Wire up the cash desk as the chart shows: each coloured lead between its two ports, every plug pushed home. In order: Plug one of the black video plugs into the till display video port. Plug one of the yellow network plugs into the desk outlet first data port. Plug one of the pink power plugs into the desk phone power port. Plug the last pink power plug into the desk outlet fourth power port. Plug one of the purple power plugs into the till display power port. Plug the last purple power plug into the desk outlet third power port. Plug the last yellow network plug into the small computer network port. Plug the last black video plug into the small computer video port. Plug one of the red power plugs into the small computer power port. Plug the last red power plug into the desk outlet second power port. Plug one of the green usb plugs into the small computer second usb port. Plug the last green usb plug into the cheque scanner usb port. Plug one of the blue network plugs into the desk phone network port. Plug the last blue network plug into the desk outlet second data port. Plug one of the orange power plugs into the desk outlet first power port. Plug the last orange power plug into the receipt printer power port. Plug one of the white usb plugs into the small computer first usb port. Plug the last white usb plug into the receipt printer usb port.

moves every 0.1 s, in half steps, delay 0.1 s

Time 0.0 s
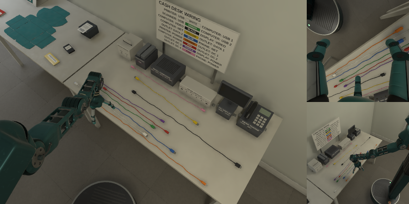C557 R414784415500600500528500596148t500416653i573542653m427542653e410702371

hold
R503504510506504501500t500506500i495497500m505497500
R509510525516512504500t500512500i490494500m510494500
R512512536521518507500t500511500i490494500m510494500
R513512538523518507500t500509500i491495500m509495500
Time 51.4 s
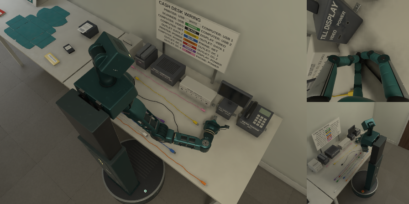C557 R592815407534567567470575441010t500495645i515509651m485509651e505781377

R498474502
R502464502500502500500
R508468515500512500500
R516478530500522500500
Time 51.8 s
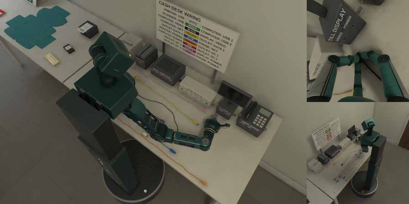C557 R593810408535567566468574441010t500495645i515509651m485509651e504782377

R519484537500526500500
R520486533500524500500
R513490522500516498500
R507494511500508498500
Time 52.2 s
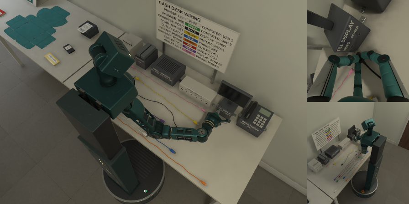C557 R597806415545567559459574447010t500495645i515509651m485509651e499785382

hold
hold
hold
hold
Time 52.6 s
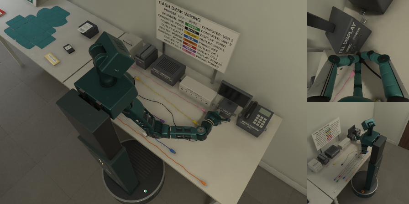C557 R597806415546567558458574448010t500495645i515509651m485509651e498785383

hold
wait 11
R508500503498500504500
R513498508497502508500
R513498510
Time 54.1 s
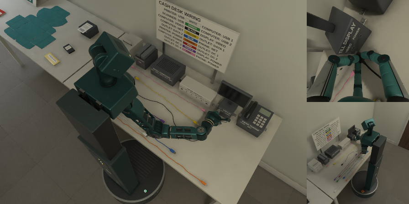C557 R598806415546568558458574447010t500495645i515509651m485509651e499785383

R507502507
R505502507
R503498506
R503498504
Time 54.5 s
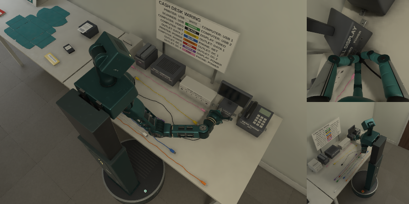C557 R600806417545569557455572447010t500495645i515509651m485509651e501784384

R505500505
R505500505
R503500504
hold
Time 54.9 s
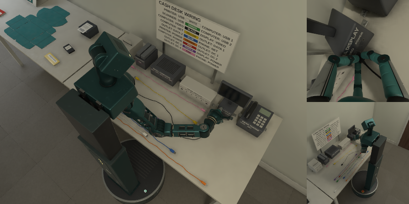C557 R601806418545569557455572447010t500495645i515509651m485509651e502784384

R503502504
hold
hold
hold
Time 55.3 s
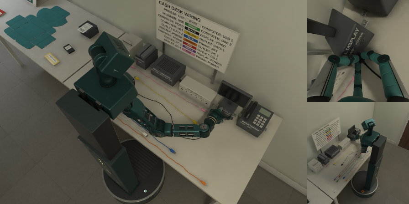C557 R601806418545569557455572447010t500495645i515509651m485509651e502783384

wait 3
R503502506
R507502511
R508504513
R510504515
R512502516
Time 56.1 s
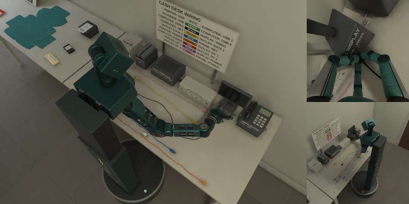C557 R601806419545569557455572447010t500495645i515509651m485509651e502783384

R512502518
R510504513
R507502509
hold
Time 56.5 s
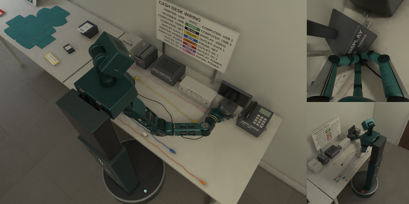C557 R603807421545569557455572447010t500495645i515509651m485509651e503783385

hold
hold
hold
hold
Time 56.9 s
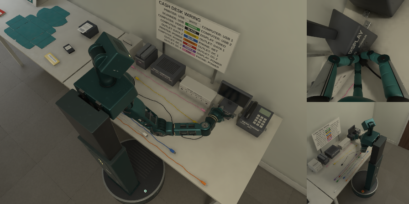C557 R603806421545569557455572447010t500495645i515509651m485509651e504783385

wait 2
R500500502t500503498i477487485m523486485
R498500500t500504498m524486484
R498502498t500498501i483490490m518490489
Rt500487506i495497497m505497497
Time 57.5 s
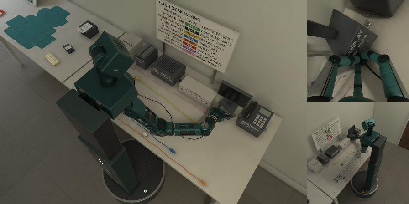C557 R603806421545569557455572447008t500498643i515509651m485509651e503783385

R498500500t500480509i504502501m496502501
Rt500484506i505503501m495503501
Rt500483506i505503501m495503501
Rt500482507i503502501m497502501
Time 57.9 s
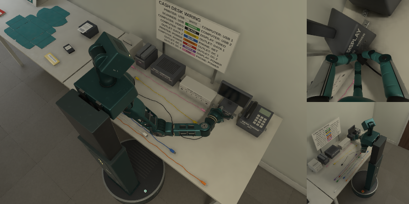C557 R602807420545569557455572447021t500488648i519511652m481511652e503783385

Rt500481507i501500500m499500500
Rt500479507
Rt500477507
Rt500476507
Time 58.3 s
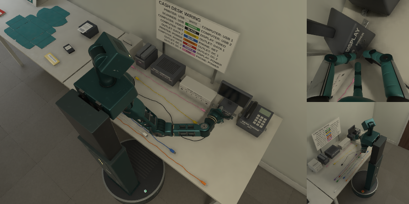C557 R602807419545569557455572447025t500485649i521512652m479512652e502783384

Rt500475507
R507494509t500473508
R503496504t500472508
R500496502501498496500t500471508
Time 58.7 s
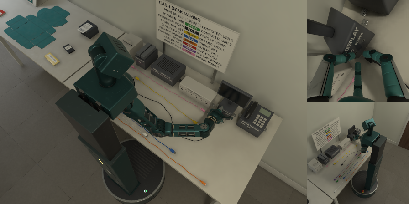C557 R601807419544569557455572447026t500483650i521512652m479512652e502783384

R498496500503498494500t500472507
R498498500503500494500t500473505
R500498502
Rt500493503i498499500m502499500
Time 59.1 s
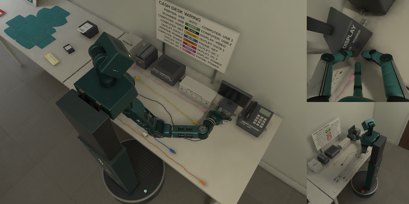C557 R600808417546568557457574448033t500473653i521512652m479512652e500784384

Rt500505500i497498500m504498500
Rt500507499i497498500
Rt500507499i496498500m504498500
Rt500506499i496498500m504498500
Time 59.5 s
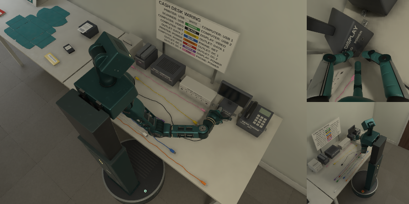C557 R600807418547567558457574448025t500478653i518510652m483510652e500784384

Rt500505500i496498500m504498500
Rt500504500i496498500m504498500
Rt500504500i496498500m504498500
Rt500505500i496498500m504497500
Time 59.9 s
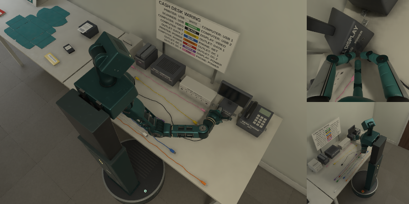C557 R600807418546567558457574448015t500484652i514508652m486508652e500784384

Rt500504500i496498500m504497500
Rt500504500i496498500m505497500
Rt500505500i496498500m505497500
Ri496498500m505497500
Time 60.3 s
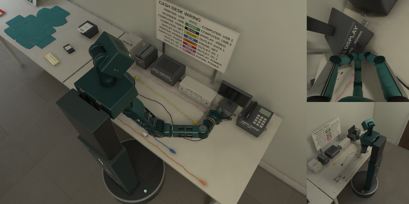C557 R600807418547567557457574448003t500490652i509505652m492505653e500784384

Rt500505500i496497500
Rt500503498i496498498m505497497
Rt500505498i494496497m507496496
Rm508496496
Rt500505498
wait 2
R498498500
R496496499
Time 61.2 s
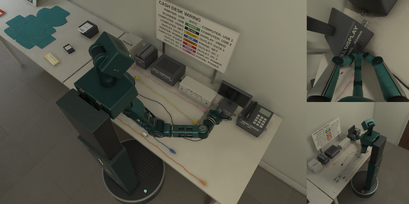C557 R600807418547567557457574448000t500492653i507504653m494504654e500784384

Rm507496496
hold
R504500502
R505500507m506496496
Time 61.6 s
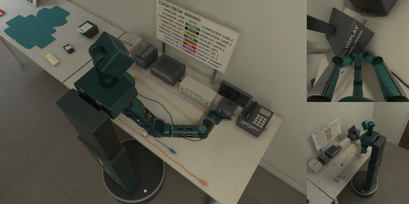C557 R600807418547567557457574448000t500492653i507504653m494504654e500784384

R507500509
R505500507
R505500507
R505500507t500504498
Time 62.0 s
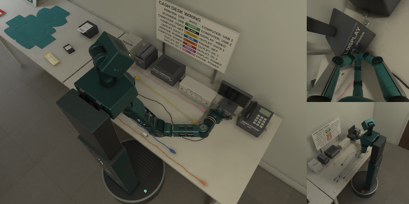C557 R601807419547567557457574448000t500492653i507504653m494504654e501784384

R505500507
hold
Rt500503498
Rm506497497
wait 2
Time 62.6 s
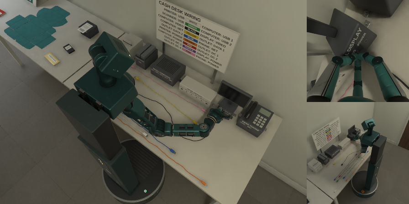C557 R602807420546567557457574448000t500493652i507504653m493504654e502784385

R498500498i495497497
R491500493t500502499
R482498482t500503498
R475492473t500503498m505497497
R468486468t500498499i500500498m500500498
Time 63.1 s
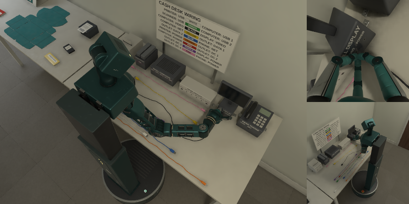C557 R600807419546567557457574448000t500492653i507504653m493504654e500784384

R462482467t500488500i509505499m490506499
R456478464t500482500i515508500m484509500
R452476464m485509500
R458478468
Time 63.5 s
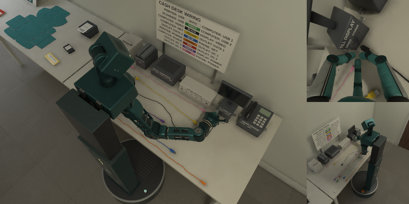C557 R592803411547567557457574448017t500481652i514508652m486508652e494787382

R467482476t500498500m496502500
R482490486
R493496493t500501500
R498500498m501500500
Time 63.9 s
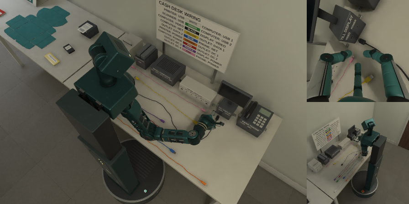C557 R585799406547567557457574448035t500473652i522512653m477513652e489789381

Rm501499500
Rt500501500
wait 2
R507500493500488500500
R516500484500478500500
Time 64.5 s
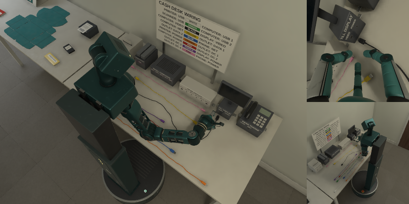C557 R585799405547567557457574448034t500475652i522513653m478513652e489789381

R521498478500476500500
R516500482500478500500
R509500489500486500500
R504498497500494500500
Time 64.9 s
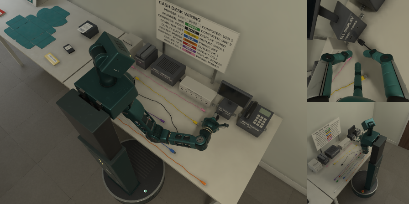C557 R588799402538567564465574443033t500475652i522513653m478513652e499784376

R500500498500498500500
R500500500
hold
hold
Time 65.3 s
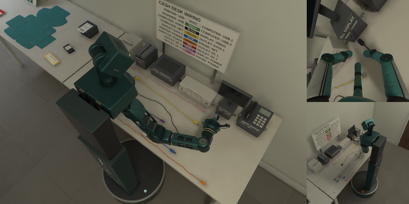C557 R588799402535567566468574441033t500475652i522513653m478513652e501783375

hold
R518512520500506500500
R535524541500510500500
R549538557500514500500
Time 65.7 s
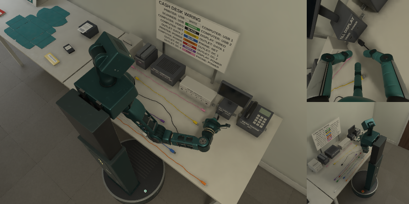C557 R590800403536567565467574442033t500475652i522513653m478513652e501783376

R553544561500516500500
R538552547500512500500
R521552525
R507538507
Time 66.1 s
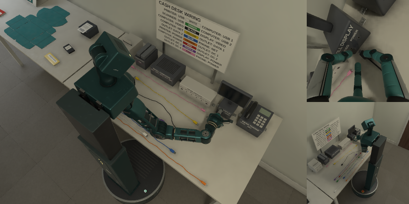C557 R599809414541567562462574445033t500475652i522513653m478513652e504782381

R502522502
R500510500
R500506500t500502500i497498500m502499500
R500508500t500508500i493496500m507496500
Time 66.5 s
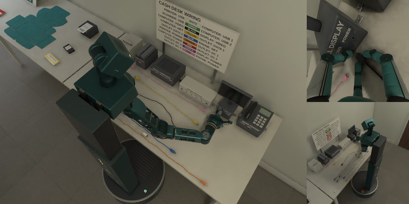C557 R601814415542567561462574445033t500475652i521512652m478512652e505782381

R500508500t500511500i490494500m510494500
R500508500t500511500i491495500m510494500
R500508500t500500499i496498498m503498498
R500510502t500503496i489494492m510494492
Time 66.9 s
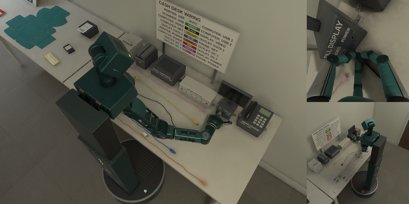C557 R601815415542567561462575445017t500486652i516509654m484509654e505781381

R500512502t500508493i482489487m518490487
Rt500510494i480489487m519489488
Rt500503498i485491491m515492492
Rt500501500i482490489m518490490
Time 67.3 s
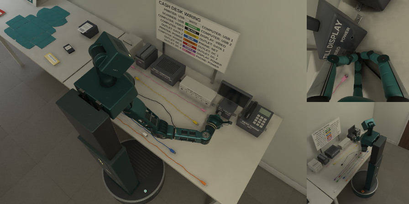C557 R601815415542567561462575445011t500493646i515509651m484509651e505781381

Rt500501500i481489489m518489489
Ri481489488
Rt500501499
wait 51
R500500500
R500492500
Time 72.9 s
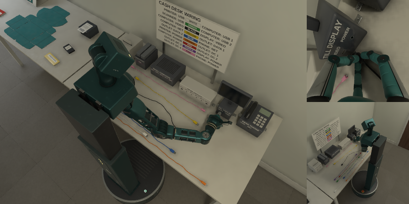C557 R601815415542567561462575445010t500495645i515509651m484509651e505781381

R500476500
R498462500498502500500
R486462500498514500500
R475470503500524500500
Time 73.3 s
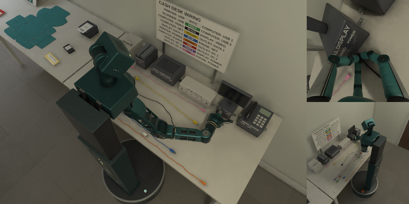C557 R601810415543568560461574445010t500495645i515509651m484509651e504782382

R479482503502520498500
R490490501
R498496500500502500500
hold
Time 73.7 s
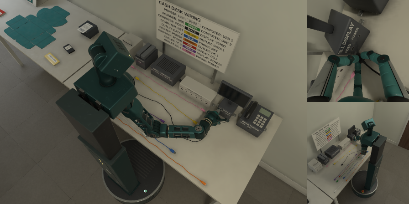C557 R597806415550567555455574450010t500495645i515509651m484509651e495786384

hold
hold
hold
hold
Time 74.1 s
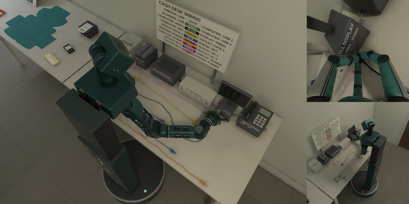C557 R597806415550567555455574450010t500495645i515509651m484509651e495786384

hold
hold
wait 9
R507500505499502504500
R515500508497504508500
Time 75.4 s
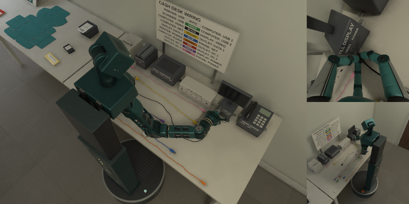C557 R597806415550567555455574450010t500495645i515509651m484509651e495786384

R515498508
R509500507
R505500507
R503498504
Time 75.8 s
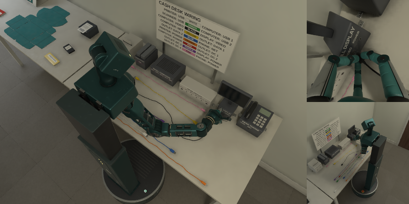C557 R600806417548570553451572450010t500495645i515509651m484509651e498785385

R503498504
R505500507
hold
R503500506
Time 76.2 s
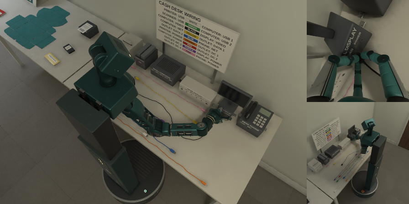C557 R601806418548569553452572450010t500495645i515509651m484509651e499785385

hold
hold
hold
hold
hold
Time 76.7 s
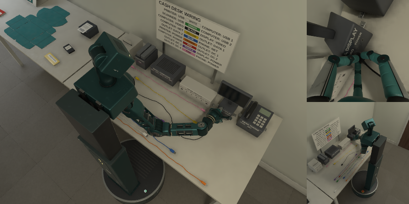C557 R601806418548570553452572450010t500495645i515509651m484509651e499785385

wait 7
Rt500503499i478487486m522487486
Rt500509494i470483477m530483477
R505502505t500509494i469482476m531482476
R505502507i469482475m531482476
R507500509t500501499
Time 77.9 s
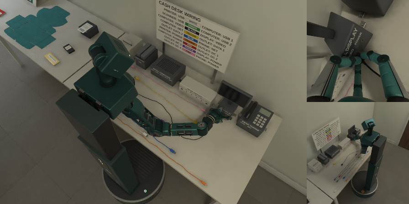C557 R601806418548570553451572450008t500502640i514508651m485509651e499785385

Rt500499501
R507502509i469482476
hold
hold
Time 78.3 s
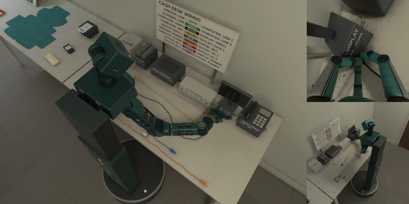C557 R601806419548570553451572450008t500503640i514508650m485509651e500785385

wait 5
R507502509
R509502511
R511504511
R510504513
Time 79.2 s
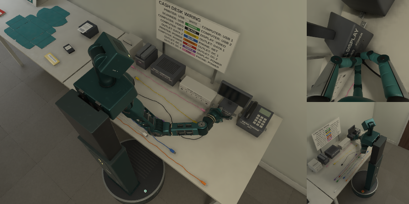C557 R601806419548570553451572450008t500503640i514508650m485509651e500785385

hold
hold
hold
hold
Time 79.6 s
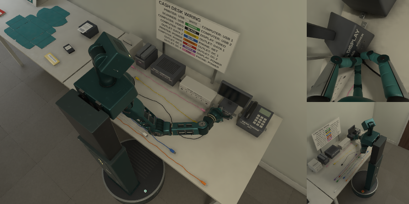C557 R602806420548570553451572450008t500503640i514508650m485509650e500784386

hold
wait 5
R507502509
R509502511
hold
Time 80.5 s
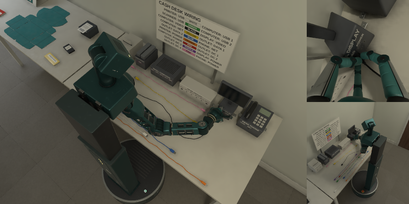C557 R602806420548570553451572450008t500503640i514508650m485509650e500784386

R509502511
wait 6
R503502504t500498501i473484480m528484480
R498502500t500488507i486492492m515491492
R498502500t500478511i501500500m501500500
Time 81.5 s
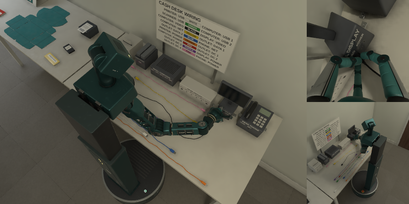C557 R602806420548570553451572450008t500503640i514508650m485509651e500784386

Rt500478510i505503502m496502502
Ri505503502m495503502
R500502502t500488504i505503501
R500498502t500488504i502501500
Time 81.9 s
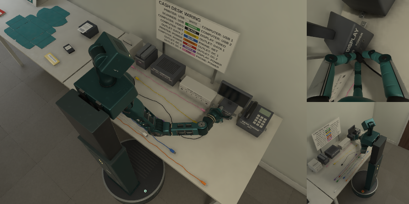C557 R601807419548570553452572450023t500485649i519511652m481511652e500785386

R498494500t500487505m499500500
R495488493t500486505m501500500
R488484486t500486505i499500500
R479482475
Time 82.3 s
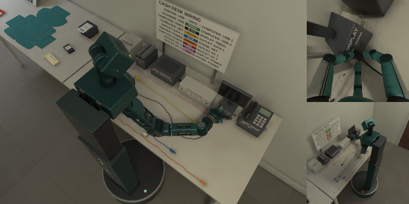C557 R601806418548569553452572450028t500480651i521512652m479512653e499785385

R472480466t500493502
R479476463t500503499
R490476470t500507498
R498484484t500507498
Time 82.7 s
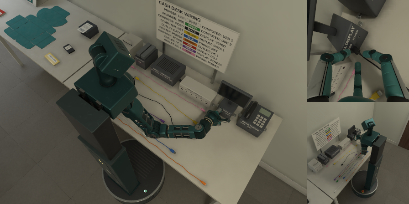C557 R596800411549569553452572450033t500471654i520512652m480511653e495786383

hold
hold
R500500500
R496498498t500501500m501499500
